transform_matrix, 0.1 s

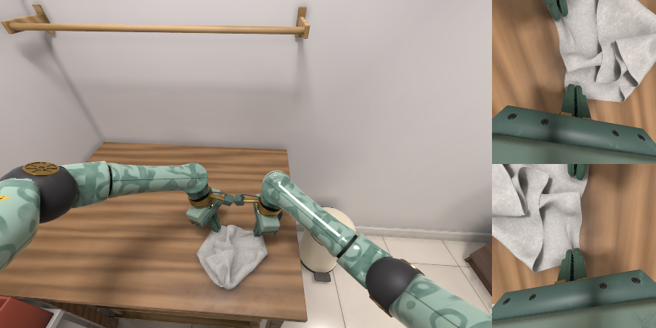R 486 -37 45, -5 21 -98, 99 15 -1, 2. L 502 96 46, -13 -22 -97, -87 50 0, 2. Base. Head 0 43. Camera 153 0 649, 73 0 -68, 0 -100 0
right matrix: -0.142 0.989 -0.045 0.486 0.967 0.148 0.207 -0.037 0.211 -0.014 -0.977 0.045; gripper: 0.002
left matrix: -0.482 -0.866 -0.134 0.502 -0.836 0.500 -0.225 0.096 0.262 0.004 -0.965 0.046; gripper: 0.002
base: 0.000 0.000 0.000
head: -0.001 0.750

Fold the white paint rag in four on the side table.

right matrix: -0.100 0.994 -0.037 0.485 0.974 0.105 0.200 -0.042 0.203 -0.016 -0.979 0.067; gripper: 0.003
left matrix: -0.399 -0.910 -0.114 0.500 -0.883 0.415 -0.220 0.105 0.247 0.013 -0.969 0.069; gripper: 0.003
